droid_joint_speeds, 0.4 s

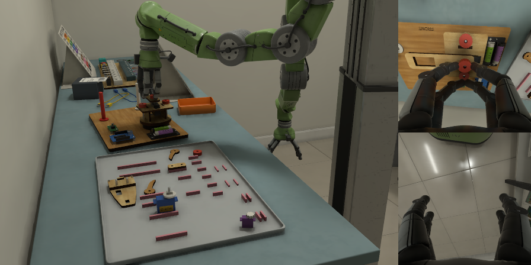R joints 92 1 -9 68 161 71 61, 71 -458 519, 0 0 -100, 99 13 0, 126, tips 18 -74 147, 18 74 147, -18 74 147, -18 -74 147. L joints -25 23 47 42 121 140 87, 584 -17 948, 8 6 -100, -47 88 1, 18, tips 19 17 146, 18 -17 146, -18 -5 143, -18 7 143. Torso joints 709. Base. Camera 314 1283 1314, 8 -93 -36, -100 -7 -3

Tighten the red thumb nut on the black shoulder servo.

[0.00, 0.00, 0.00, 0.01, 0.00, 0.00, 0.00, 0.00, 0.000, 0.000, 0.000, 0.000, 0.000, 0.000, 0.000, 0.000, 0.000, 0.000, 0.000, 0.000, 0.03, -0.11, 0.28, -0.25, 0.40, -0.30, -1.80, 0.98, 0.000, 0.002, 0.000, 0.000, -0.003, 0.000, 0.000, -0.006, 0.001, 0.000, 0.003, 0.001, 0.000, 0.000, 0.000, 0.000]
